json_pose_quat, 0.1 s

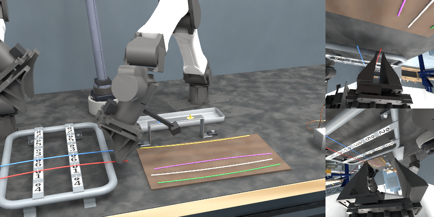R 198 -241 993, 16 61 -78, -94 34 7, 75. L 388 -63 894, -9 -54 -84, 99 -14 -1, 13. Camera 1214 -282 1377, -86 34 -39, 37 93 -2
{"right": {"position": [0.198, -0.241, 0.993], "rotation": [0.253, -0.533, 0.777, 0.219], "gripper": 0.075}, "left": {"position": [0.388, -0.063, 0.894], "rotation": [0.182, 0.722, 0.631, -0.219], "gripper": 0.013}}

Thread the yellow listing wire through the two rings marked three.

{"left": {"position": [0.390, -0.058, 0.909], "rotation": [0.173, 0.723, 0.636, -0.206]}}
